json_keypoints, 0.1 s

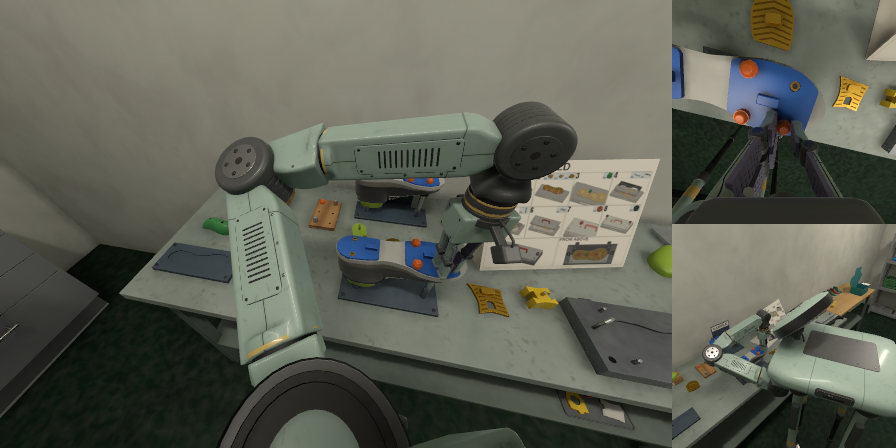R 435 -281 990, 0 0 -100, -15 -99 0, 17. Base. Head -12 45. Camera 236 -17 1350, 69 -15 -71, -21 -98 0
{"arm": {"points": [435.0, -280.7, 1110.3, 437.9, -262.4, 990.3, 432.5, -299.0, 990.3]}, "base": [0.0, 0.0, 0.000], "head": [-0.208, 0.784]}

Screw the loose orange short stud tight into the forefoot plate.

{"arm": {"points": [435.0, -280.7, 1110.8, 436.6, -254.8, 990.8, 434.0, -306.7, 990.8]}, "base": [0.1, 0.1, 0.000], "head": [-0.211, 0.784]}
